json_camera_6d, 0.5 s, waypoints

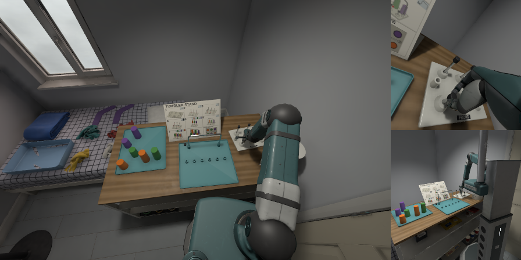R 358 72 1050, -1 61 79, 31 -75 58, 5, tips 15 32 124, 16 60 125, 6 44 62. Base. Camera 959, 0 -61 -79
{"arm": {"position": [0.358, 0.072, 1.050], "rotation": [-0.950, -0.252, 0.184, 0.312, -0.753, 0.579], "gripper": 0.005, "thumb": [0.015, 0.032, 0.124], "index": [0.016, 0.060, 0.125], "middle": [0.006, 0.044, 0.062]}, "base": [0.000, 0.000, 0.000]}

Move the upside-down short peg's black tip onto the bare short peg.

{"arm": {"position": [0.358, 0.073, 1.050], "rotation": [-0.951, -0.252, 0.181, 0.310, -0.753, 0.580], "gripper": 0.016, "thumb": [0.015, 0.024, 0.124], "index": [0.015, 0.068, 0.126], "middle": [0.006, 0.043, 0.069]}, "base": [0.000, 0.000, 0.000]}
